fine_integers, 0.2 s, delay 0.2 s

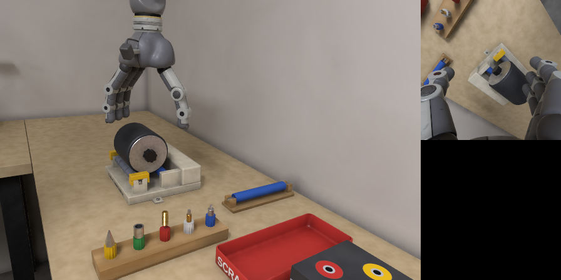R 465 -307 1020, 0 0 -100, 24 97 0, 138, tips 0 -82 177, 30 79 179, 0 79 179, -30 79 179. Base. Camera -195 -474 1175, 95 4 -30, 6 -100 5
46516,-30708,101977,3784,31176,18,13826,0,-8227,17657,3034,7928,17860,0,7929,17860,-3034,7929,17860,0,0,0

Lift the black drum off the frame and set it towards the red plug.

48637,-29781,101827,10853,29482,18,12462,0,-7940,17541,3034,7482,17824,0,7483,17824,-3034,7483,17824,-2,0,-4
